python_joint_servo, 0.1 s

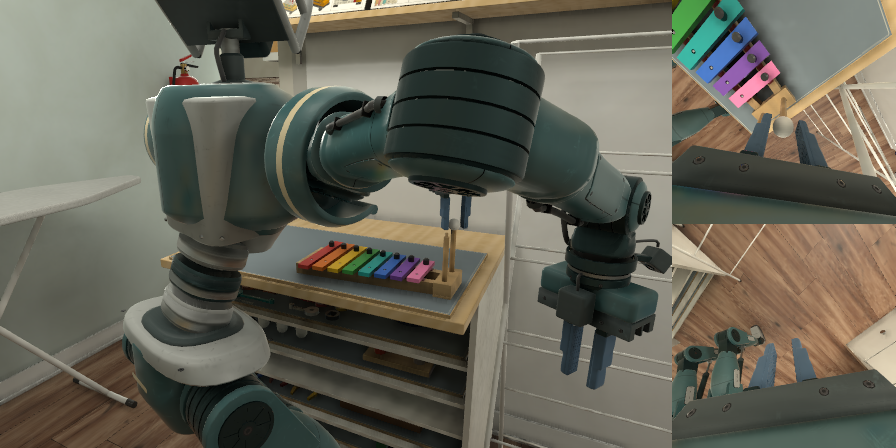R joints 65 124 -85 127 -88 70 15, 189 -499 125, 0 0 -100, -21 -98 0, 23. L joints 83 -10 -77 55 -104 97 -57, 501 -101 161, 0 0 -100, 86 -51 0, 35. Torso joints 355. Base. Camera -348 -666 460, 63 72 -29, 75 -66 -2
right.servo_j([1.138, 2.169, -1.478, 2.222, -1.537, 1.213, 0.267])
right.gripper.move(0.023)
left.servo_j([1.441, -0.171, -1.346, 0.966, -1.816, 1.699, -1.002])
left.gripper.move(0.035)
torso.move(0.355)
base.move(0.000, 0.000, 0.000)

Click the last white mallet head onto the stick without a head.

left.servo_j([1.449, -0.171, -1.342, 0.966, -1.811, 1.706, -1.001])
left.gripper.move(0.041)
